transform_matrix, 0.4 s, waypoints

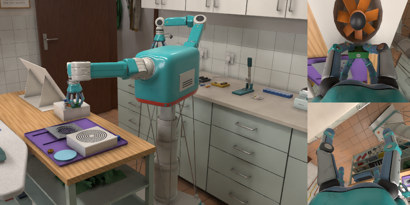R 326 -420 288, 0 0 -100, 0 100 0, 126, tips 0 -73 123, 72 0 123, 0 72 123, -72 0 123. L 391 398 86, 2 -1 -100, 38 -93 2, 31, tips 0 23 122, 22 0 122, 0 -22 121, -22 0 122. Base. Camera -953 1677 710, 51 -80 -32, -84 -54 1
right matrix: -1.000 -0.002 -0.002 0.326 -0.002 1.000 0.002 -0.420 0.002 0.002 -1.000 0.288; gripper: 0.126; thumb: 0.000 -0.073 0.123; index: 0.072 0.000 0.123; middle: 0.000 0.072 0.123; ring: -0.072 0.000 0.123
left matrix: 0.926 0.378 0.016 0.391 0.378 -0.926 -0.010 0.398 0.011 0.016 -1.000 0.086; gripper: 0.031; thumb: 0.000 0.023 0.122; index: 0.022 0.000 0.122; middle: 0.000 -0.022 0.121; ring: -0.022 0.000 0.122
base: 0.000 0.000 0.000

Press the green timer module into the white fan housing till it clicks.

left matrix: 0.926 0.378 0.016 0.392 0.378 -0.926 -0.010 0.398 0.011 0.016 -1.000 0.092; gripper: 0.044; thumb: 0.000 0.027 0.123; index: 0.028 0.000 0.123; middle: 0.000 -0.031 0.123; ring: -0.028 0.000 0.123
base: 0.000 0.000 0.001
